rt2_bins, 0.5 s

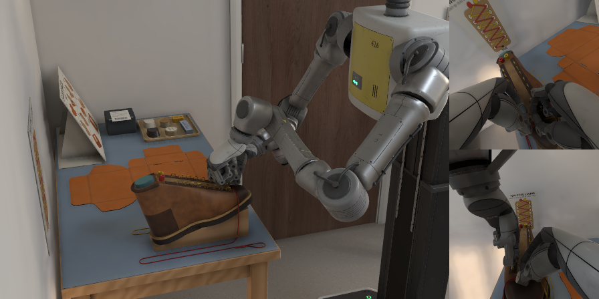R 550 -4 163, 43 62 -65, 90 -28 32, 0, tips 18 43 123, 19 56 124, 7 47 71, -10 44 63. L 551 15 173, -20 -9 -98, -98 -1 20, 0, tips 18 -43 122, 19 -58 124, 7 -48 70, -11 -45 62. Base. Camera 941 1406 935, -24 -88 -41, -96 27 -2

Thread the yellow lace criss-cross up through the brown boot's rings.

0 128 128 128 128 128 128 255 128 125 129 128 130 129 128 129 127 128 129 128 128 128 128 128 128 128 245 127 133 128 127 123 128 128 128 133 128 129 133 128 128 128
